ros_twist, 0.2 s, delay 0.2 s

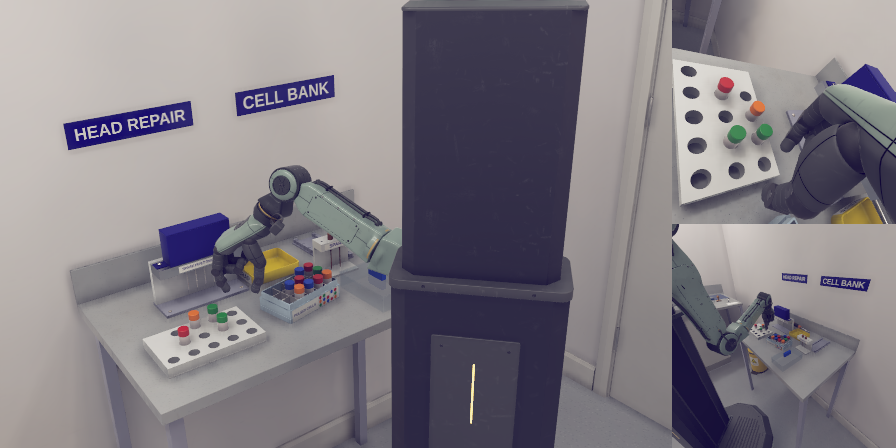R 180 516 96, 0 -1 -100, -10 100 -1, 27, tips 20 24 148, 20 88 150, 8 52 90, -13 48 80. Base. Camera -1081 -27 821, 89 23 -40, 23 -97 -4

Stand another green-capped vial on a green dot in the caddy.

twist: {linear: {x: -0.044, y: 0.069, z: -0.033}, angular: {x: 0.01, y: 0.01, z: -0.07}}
gripper: {position: 0.027}
thumb: {thumb_x: 0.000, thumb_y: 0.000, thumb_z: 0.000}
index: {index_x: 0.000, index_y: 0.000, index_z: 0.000}
middle: {middle_x: 0.000, middle_y: 0.000, middle_z: 0.000}
ring: {ring_x: 0.000, ring_y: 0.000, ring_z: 0.000}
cmd_vel: {linear: {x: 0.000, y: 0.000}, angular: {z: 0.00}}
